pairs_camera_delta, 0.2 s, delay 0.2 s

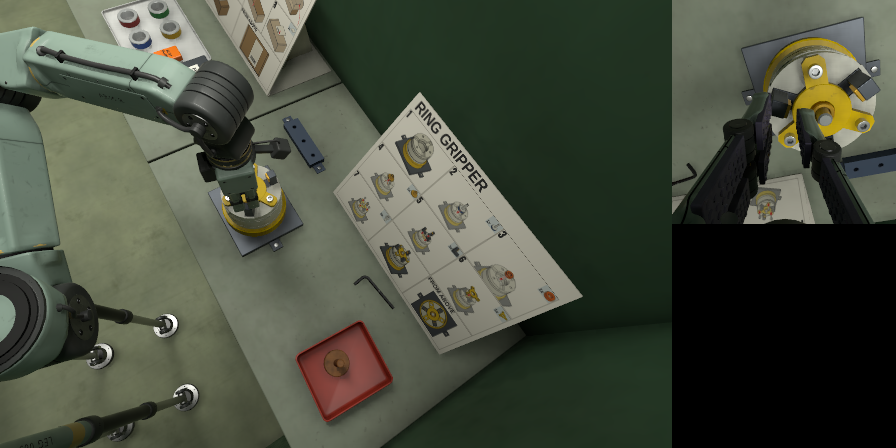R -164 -51 636, -11 35 93, -30 -90 30, 19. Base. Camera 760, 11 -35 -93

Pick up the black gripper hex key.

position x=+84 y=+57 z=+26 rotation rx=+3.6 ry=-12.5 rz=-33.4 | base forward=+0 left=+0 turn_left=+0.0
